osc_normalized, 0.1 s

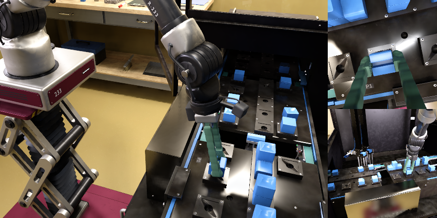R 687 -152 222, 26 -1 -97, -1 -100 1, 36. Camera 714 -659 706, -26 79 -55, 95 31 0

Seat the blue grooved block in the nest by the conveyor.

[0.002, 0.086, 0.085, 0.000, 0.000, 0.000, 0.45]
